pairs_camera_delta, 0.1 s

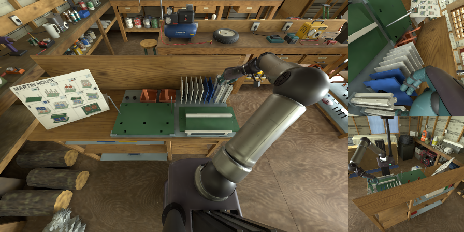R 332 -218 763, 0 16 99, -100 0 0, 35, tips 15 22 125, 24 71 125, 7 72 125, -10 40 66, -21 39 60. Base. Head 0 56. Camera 724, 0 -56 -83

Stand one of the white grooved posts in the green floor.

position x=+0 y=+7 z=+12 grip=+1 thumb thumb_x=+0 thumb_y=+0 thumb_z=+0 index index_x=+0 index_y=+0 index_z=+0 middle middle_x=+0 middle_y=+0 middle_z=+0 ring ring_x=+0 ring_y=-1 ring_z=+1 little little_x=+0 little_y=+0 little_z=+0
